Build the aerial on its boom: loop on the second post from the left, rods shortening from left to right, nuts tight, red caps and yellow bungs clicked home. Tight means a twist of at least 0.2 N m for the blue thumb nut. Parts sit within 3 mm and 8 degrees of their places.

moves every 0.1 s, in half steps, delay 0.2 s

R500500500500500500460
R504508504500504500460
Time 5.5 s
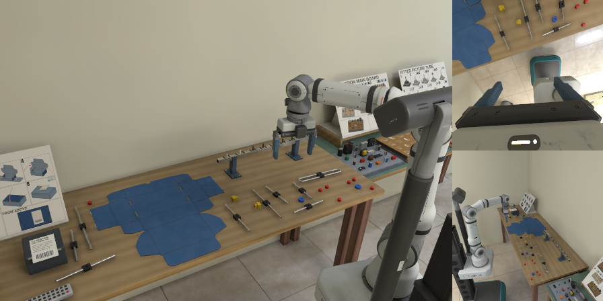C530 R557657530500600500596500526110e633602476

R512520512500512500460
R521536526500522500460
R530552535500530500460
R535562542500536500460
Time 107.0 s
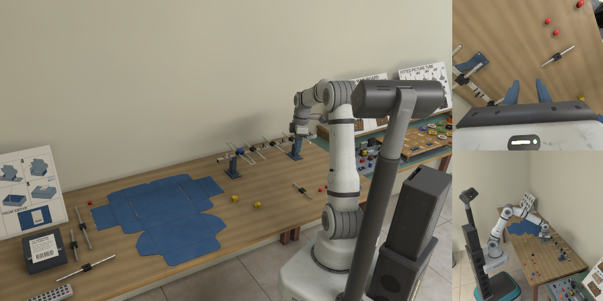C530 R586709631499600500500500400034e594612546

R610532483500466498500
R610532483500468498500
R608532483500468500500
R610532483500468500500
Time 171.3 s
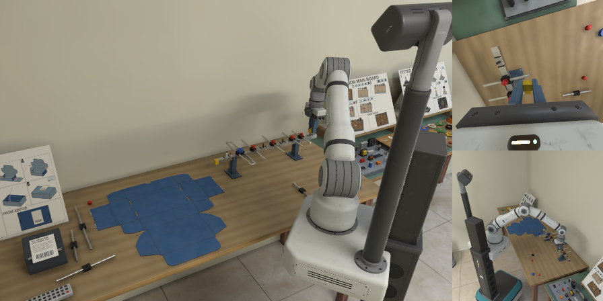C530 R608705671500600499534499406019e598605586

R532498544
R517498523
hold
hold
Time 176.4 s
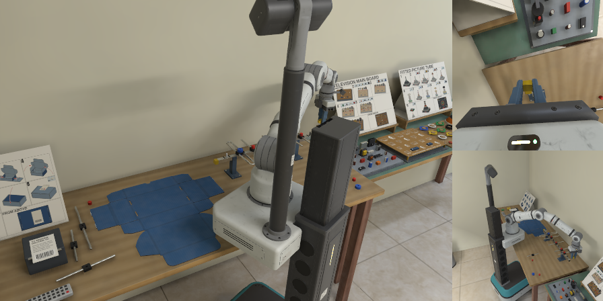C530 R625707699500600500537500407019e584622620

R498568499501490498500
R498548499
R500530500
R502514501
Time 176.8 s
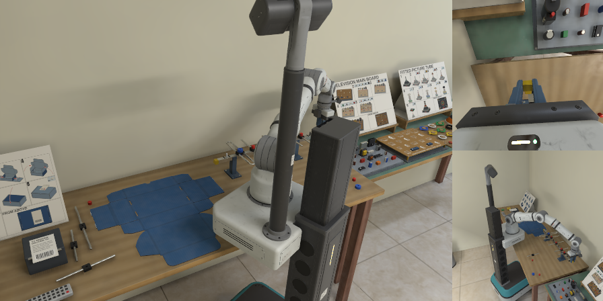C530 R624721699500600500549500413019e585628622

R501508498
R500504500
hold
hold
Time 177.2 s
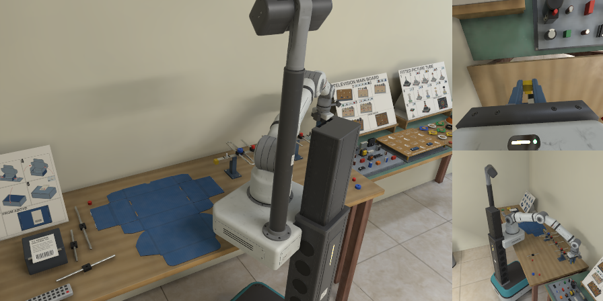C530 R624724699501600500549500413019e585630622

hold
R504500495
R510500494
R510500494
R504500495
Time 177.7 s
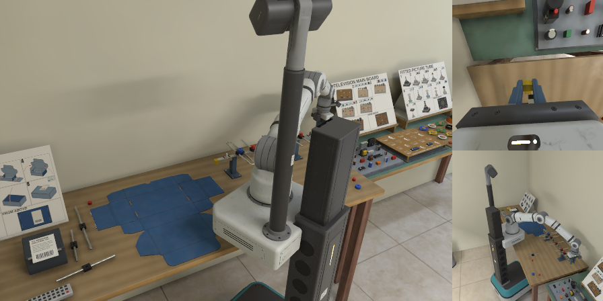C530 R625724699501600500549500413019e585630622

R499500497
R496500498
hold
hold
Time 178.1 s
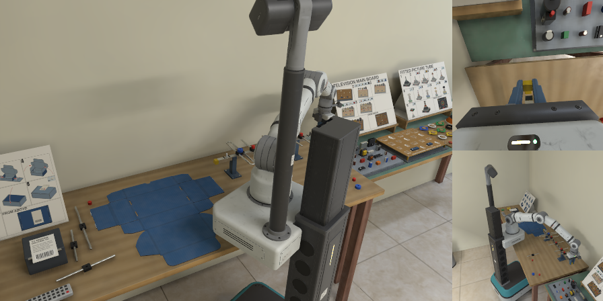C530 R626725698500600500549500413019e586629622

hold
R495498496
R488498492499502502500
R488498492
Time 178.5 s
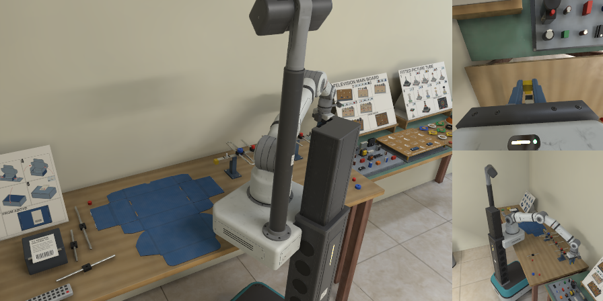C530 R625725698501600500549500413019e586629622

R489500495500500500500
R491500496
R489500495
R490500493
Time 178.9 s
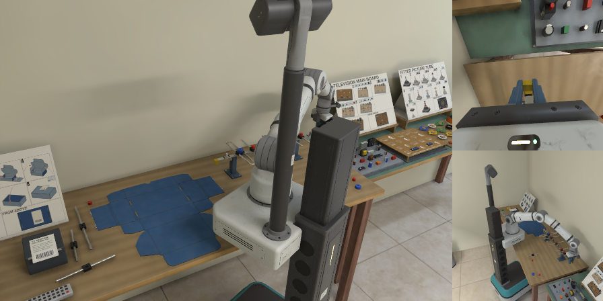C530 R623725696500600500548500412019e585627621

R486500491
R479500488
R473500483
R475500484
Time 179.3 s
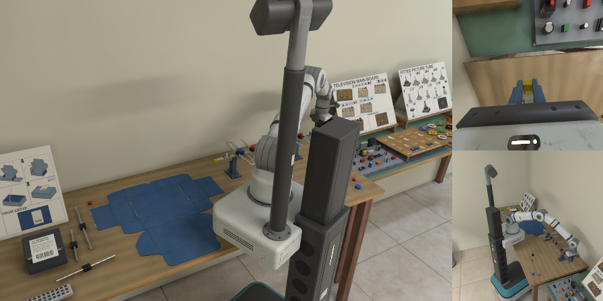C530 R622724696501600501548500412019e584624621

hold
hold
R486502491
R494502495
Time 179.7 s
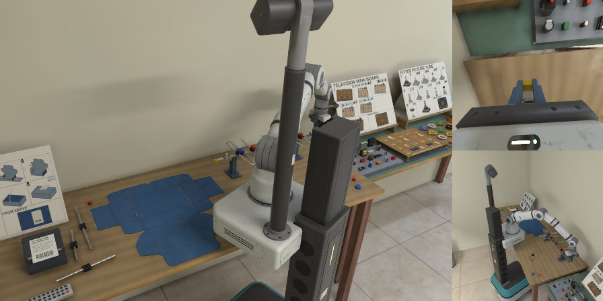C530 R621724695502600502548501412019e583622620

R499502497
R504500502
hold
hold
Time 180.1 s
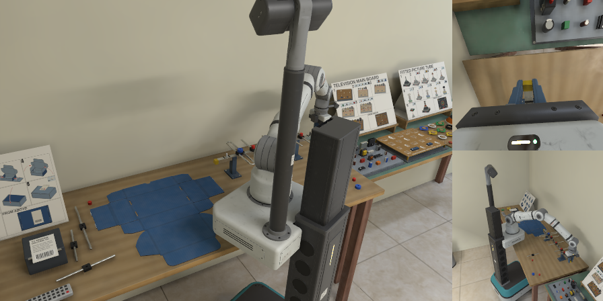C530 R621724695500600500548500412019e583623621

R504500502500500500513
hold
hold
hold
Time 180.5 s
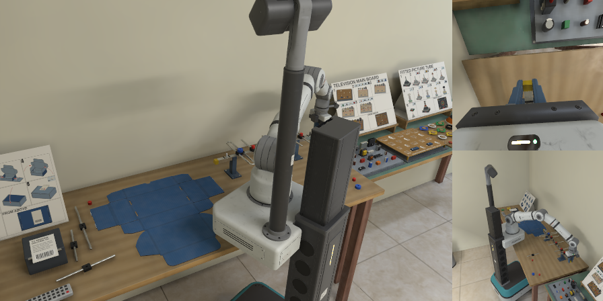C530 R621724695500600500548500412023e584624621

hold
hold
R502478501
R498454499
R483426490501496498500
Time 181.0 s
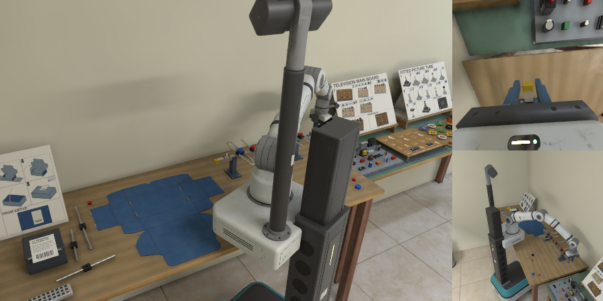C530 R621724695500600500548500412032e584625621

R459418474500492500508
R424434451500486500500
R391468431500480500500
R375490419500476500500
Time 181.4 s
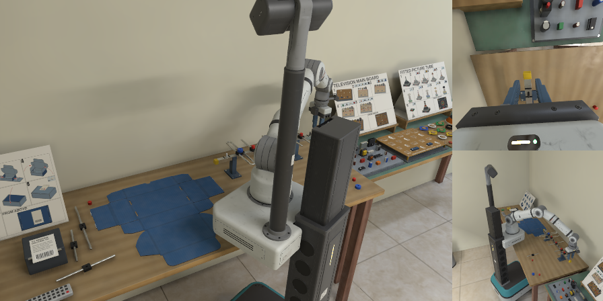C530 R618712693500600500551500414032e580614617

R371496417499476502500
R371498417499476502500
R370500419497476501500
R370500419498476499500
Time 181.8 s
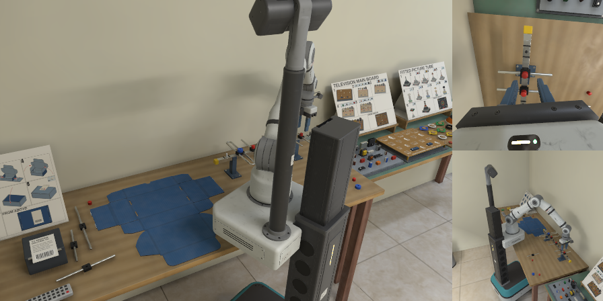C530 R594708678500600501563500422040e568594607

R373500418500476500500
R373500418499474502500
R371500417499474502500
R372500420499476502500
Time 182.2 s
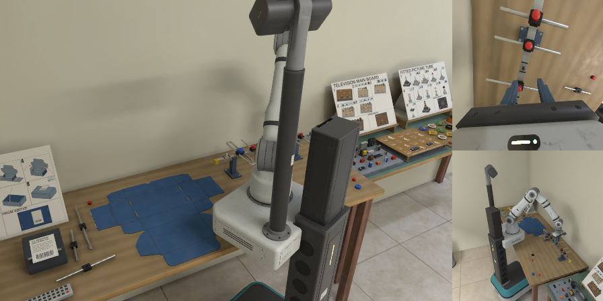C530 R568708662501600501576500434040e554583598

R372498420499476502500
R372498420497476501500
R372500420497476501500
R372500420499476502500
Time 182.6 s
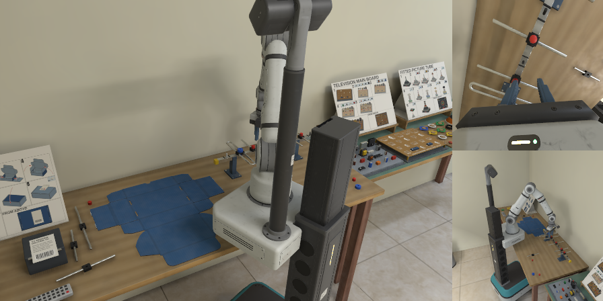C530 R541708645500600501586500449040e542575588

R371500422499476502500
R369500421499474502500
R369502421499474502500
R372502420499476502500
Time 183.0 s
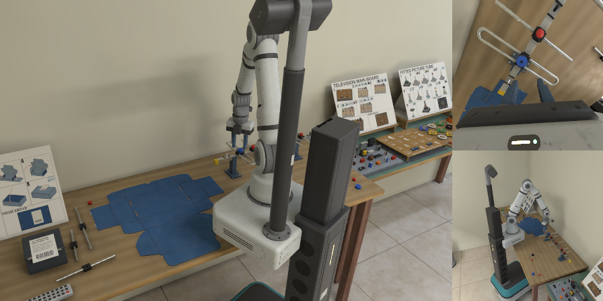C530 R515708629501600500593500464040e530572579

R371504422499476502500
R371510422499476502500
R368514423499476502500
R368516423499476502500
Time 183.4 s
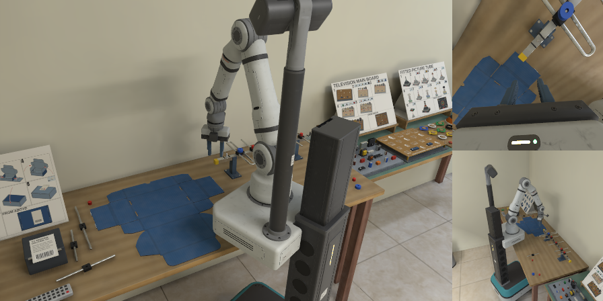C530 R489708612501600501598499481040e518571571

R369518421499474502500
R369520421499474502500
R369520421497476501500
R368518423497476501500
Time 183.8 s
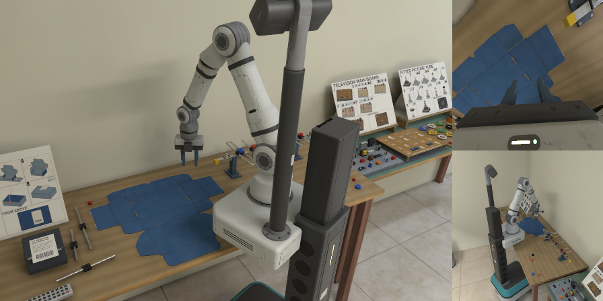C530 R463711596501600501600499499040e503574566

R367518422499476502500
R367518420499476502500
R367520420499476502500
R367520420499476502500
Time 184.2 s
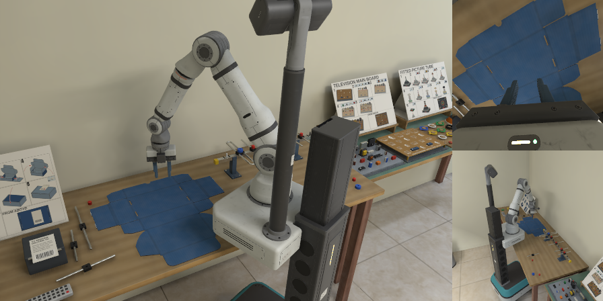C530 R437715580501600501599499516040e487581559

R367520420499474502500
R367520420499474502500
R367520420497476501500
R367520420497482501500
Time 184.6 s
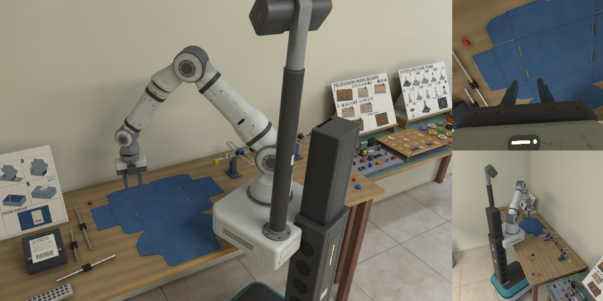C530 R410719564501600501594499533040e472592551

R369520421499486502500
R379522428
R397526438
R427534457499500502500
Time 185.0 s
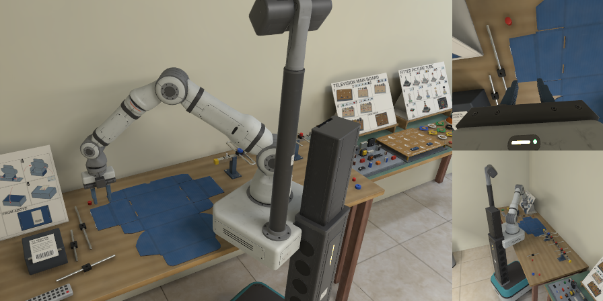C530 R384722548501600500589499546040e458608542

R458542476
R482536491
R494522499
R497510501
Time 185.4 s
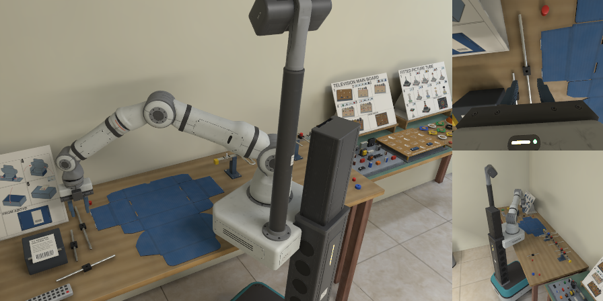C530 R369729538501600500588499547040e449624537

R500506500
hold
hold
hold
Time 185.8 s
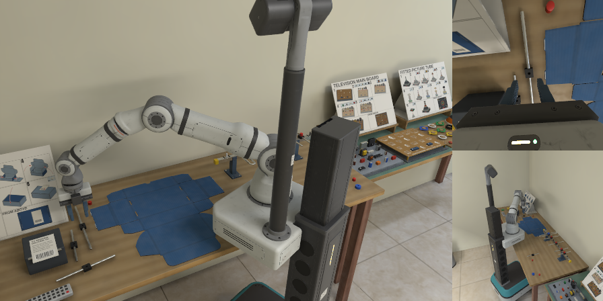C530 R368732538500600500588500547040e448626537

R500514504500498500500
R501528507
R502544510500496500500
R500548509
R502544505
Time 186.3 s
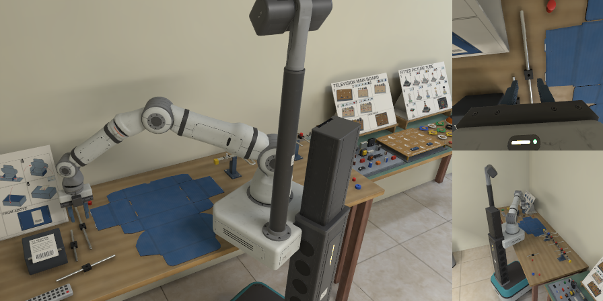C530 R368735538500600500588500547040e448628538

R501532503
R500516500
R500506500
hold
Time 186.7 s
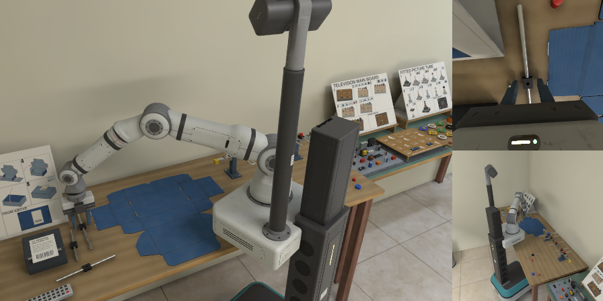C530 R368744540500600500587500549040e446634538

R503500499500500500470
hold
hold
hold
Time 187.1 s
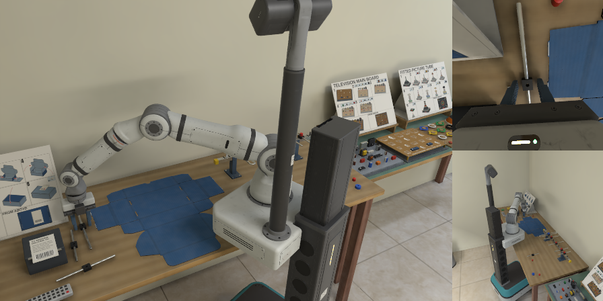C530 R368745540500600500587500549039e446634538

hold
hold
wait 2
R500476500
R498450499
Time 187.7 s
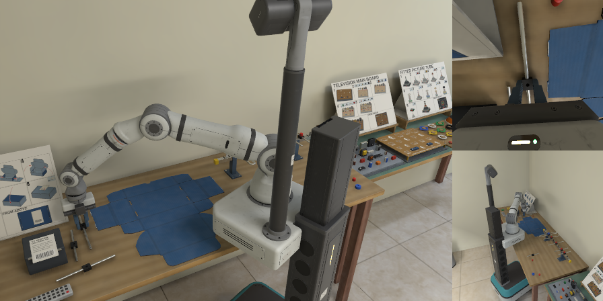C530 R368745540500600500587500549021e446634538

R498420499
R500402500
R502388501
R507388503
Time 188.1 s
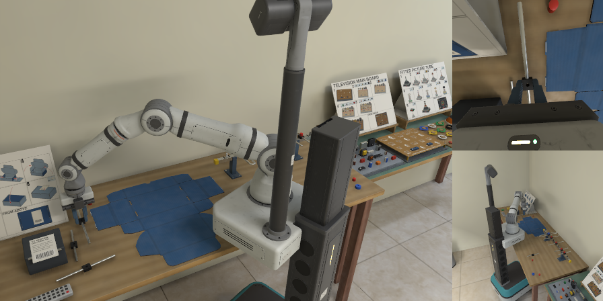C530 R368736540500600500587500549021e448628538

R525398516
R548416534
R574448550
R589476560
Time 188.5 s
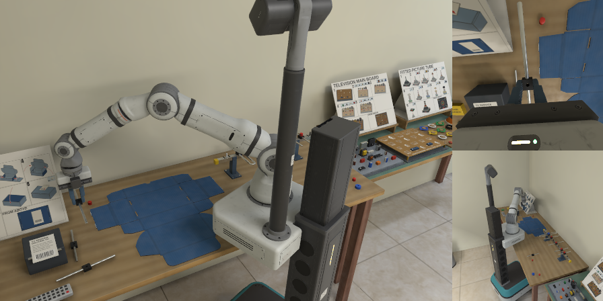C530 R370714541500600500587500548021e454614539

R596494563
R596496565
R596498565
R596498565
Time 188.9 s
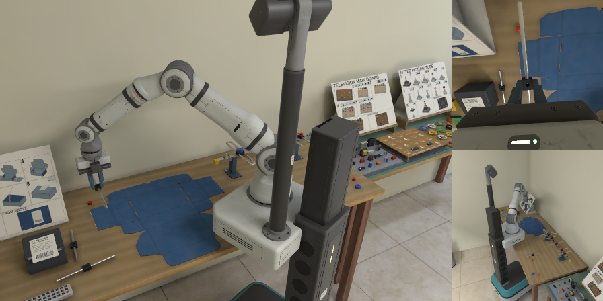C530 R387707552499600500587501548021e465598544

R598496564
R598496564
R596496565
R596498565
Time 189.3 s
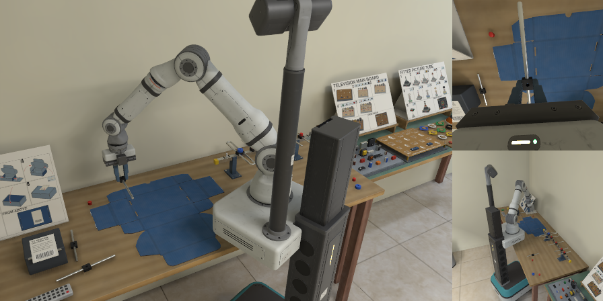C530 R407706565499600500587501549021e476587551

R596498565
R596496563
R596496563
R596496565
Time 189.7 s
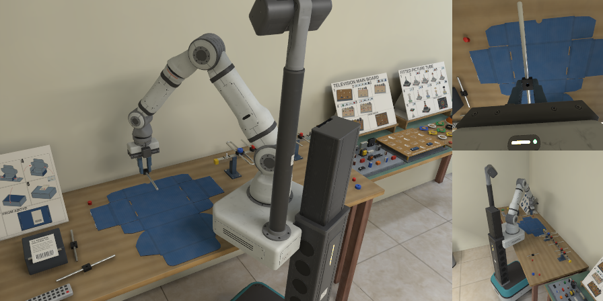C530 R426706579499600500587501549021e487580557

R596498565
R596498565
R596498565
R596496565
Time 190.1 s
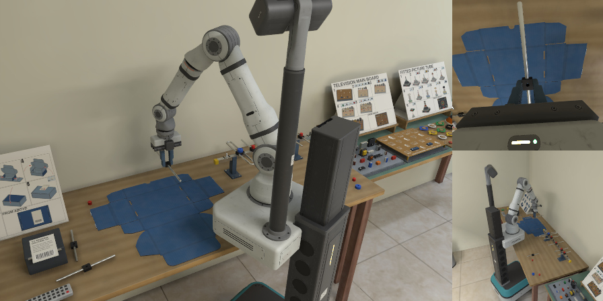C530 R446706592499600500587501549021e498575562

R596496565
R596498565
R594498564
R594498564
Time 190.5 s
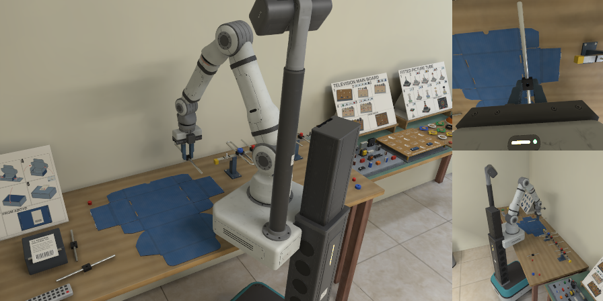C530 R466705605500600499587501549021e508572568

R595496567
R595498567
R594500564
R588504561
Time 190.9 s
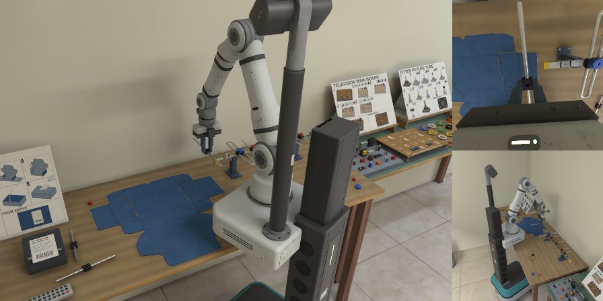C530 R485705618499600500587501549021e517571573

R568518548501502498500
R545534532
R521534516
R507524508
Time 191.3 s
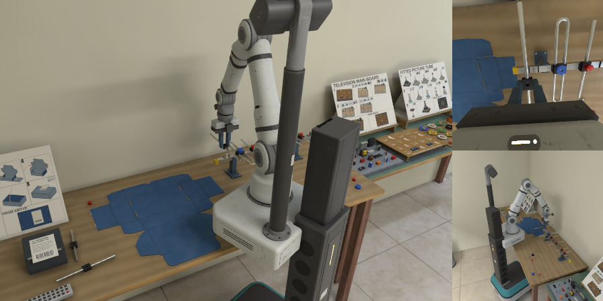C530 R503706630499600500588501548021e525572579

R501512503
R500508500
hold
R500502500
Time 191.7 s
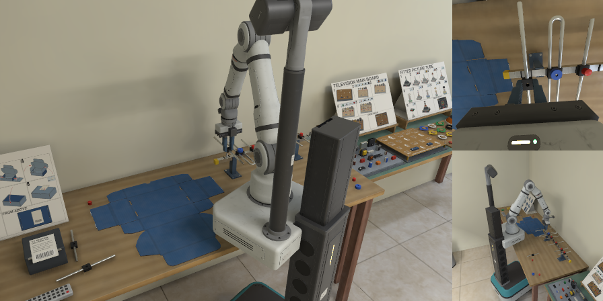C530 R506712632500600500588500548021e524575584

hold
hold
hold
R495498502
R491496505500498500500
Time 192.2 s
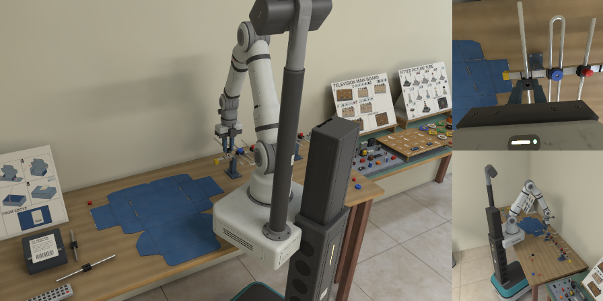C530 R506712632500600500588500548021e524575585

R493498506
R496500505
R499502502
R499502502
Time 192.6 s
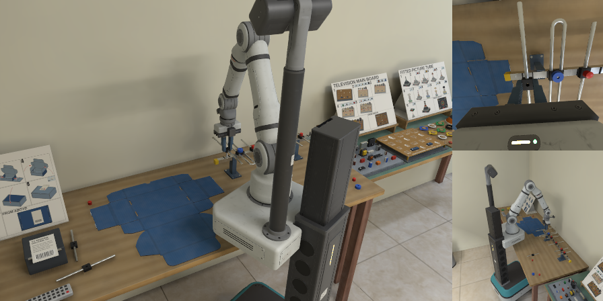C530 R505712633500600500587500549021e523576585

R500502500
hold
hold
hold
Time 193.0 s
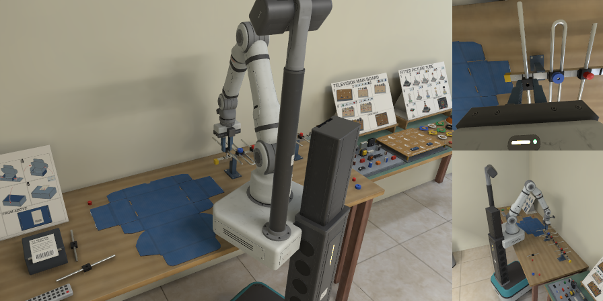C530 R504712633500600500587500549021e523576585

R500504500
R502508501
R502510501
R500510500
R501512498
